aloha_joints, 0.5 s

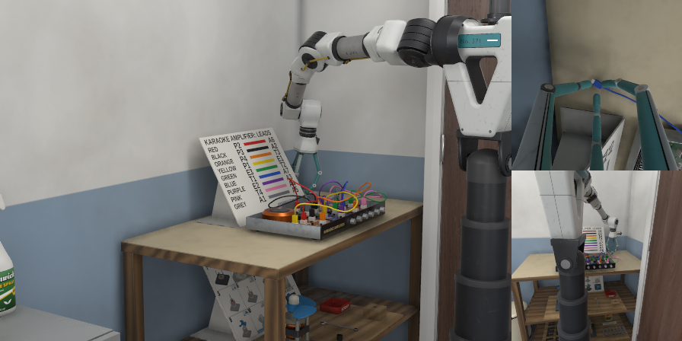R joints 120 87 114 49 -128 -45 154, -173 -871 876, -2 -16 -99, 16 97 -16, 24, tips 0 -19 199, 15 9 200, -16 9 199. Torso joints 496. Base. Camera 1673 1066 1345, -64 -76 -15, -76 64 0
[2.099, 1.520, 1.996, 0.860, -2.230, -0.779, 2.697, 0.13, 0.000, -0.019, 0.199, 0.015, 0.009, 0.200, -0.016, 0.009, 0.199, 0.496, 0.000, 0.000, 0.000]

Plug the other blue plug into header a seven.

[2.144, 1.570, 2.058, 0.823, -2.357, -0.726, 2.751, 0.14, 0.000, -0.018, 0.199, 0.016, 0.009, 0.199, -0.016, 0.010, 0.200, 0.496, 0.000, 0.000, 0.000]
